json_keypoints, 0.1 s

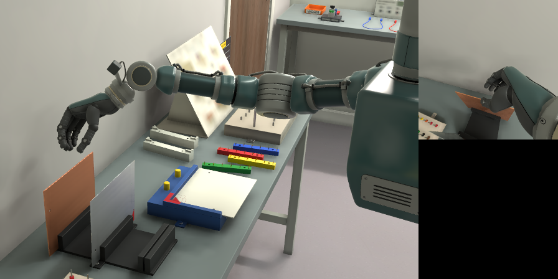R 738 78 227, -10 64 -76, 99 16 1, 24, tips 15 27 125, 21 66 125, 4 66 126, -13 67 122, -27 69 110. Base. Camera -92 982 815, 43 -80 -43, -87 -49 4
{"arm": {"points": [749.8, 1.4, 319.1, 716.4, 74.2, 227.0, 760.1, 81.5, 227.6], "thumb": [14.6, 26.9, 124.6], "index": [21.1, 66.1, 125.2], "middle": [3.9, 66.4, 125.6], "ring": [-12.6, 66.6, 121.6], "little": [-27.1, 68.8, 109.6]}, "base": [0.0, 0.0, 0.000]}

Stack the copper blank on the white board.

{"arm": {"points": [749.4, 5.3, 311.2, 716.2, 78.2, 219.2, 759.9, 85.5, 219.8], "thumb": [14.8, 26.9, 124.6], "index": [21.1, 66.2, 125.2], "middle": [4.0, 66.5, 125.6], "ring": [-12.5, 66.7, 121.6], "little": [-27.2, 68.9, 109.6]}}
